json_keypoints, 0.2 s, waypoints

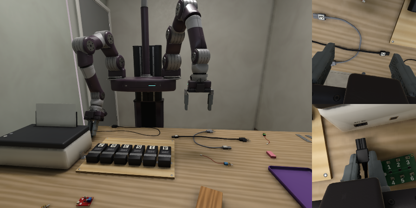R 354 -242 41, 51 0 -86, -1 -100 0, 18. L 383 315 207, 0 0 -100, 0 -100 0, 94. Base. Camera 1074 202 396, -96 -11 -24, -11 99 -2
{"right": {"points": [292.8, -241.5, 143.9, 354.6, -222.9, 41.0, 354.4, -260.8, 41.0]}, "left": {"points": [383.7, 315.1, 327.0, 383.5, 258.0, 207.0, 383.5, 372.0, 206.9]}, "base": [0.0, 0.0, 0.000]}

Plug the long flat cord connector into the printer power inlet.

{"right": {"points": [306.4, -244.7, 141.5, 367.2, -234.9, 38.0, 367.1, -255.1, 38.0]}, "left": {"points": [384.1, 315.2, 326.8, 383.9, 258.1, 206.8, 383.9, 372.1, 206.7]}}
